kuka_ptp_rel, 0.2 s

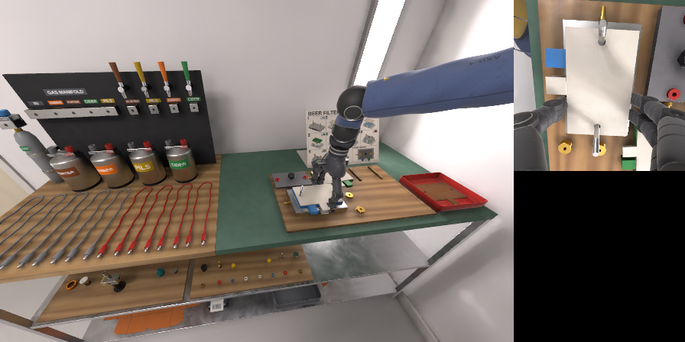R joints 120 23 -118 110 -65 21 147, 707 -51 64, -1 2 -100, 89 46 0, 98, tips 0 -63 177, 15 58 178, -15 58 178. Torso joints 589. Base. Camera 139 26 540, 76 28 -59, 35 -94 0

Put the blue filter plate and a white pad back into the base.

PTP_REL {A1 0.13, A2 0.00, A3 0.12, A4 0.01, A5 -0.12, A6 0.17, A7 0.03}
GRIP(99.8)
SET_thumb({thumb_x 0.0, thumb_y -13.4, thumb_z 0.0})
SET_index({index_x 0.0, index_y 10.2, index_z 0.0})
SET_middle({middle_x 0.0, middle_y 10.2, middle_z 0.0})
